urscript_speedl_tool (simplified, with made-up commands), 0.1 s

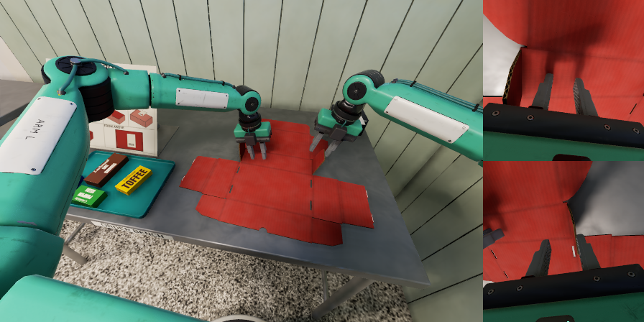R 244 409 474, -20 98 6, 94 21 -25, 39. L 59 478 524, 23 97 -5, 94 -24 -25, 31. Base. Head 12 44. Camera 498, 0 69 72, 100 0 0

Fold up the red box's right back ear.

right: speedl(in_tool([0.001, -0.098, 0.066, 0.37, 0.01, -0.01]), a=5)
right: rq_move(178)
left: speedl(in_tool([0.001, -0.005, 0.000, 0.00, 0.00, 0.00]), a=5)
left: rq_move(185)
set_base([-0.001, 0.004, 0.01])
set_head([0.00, 0.00])
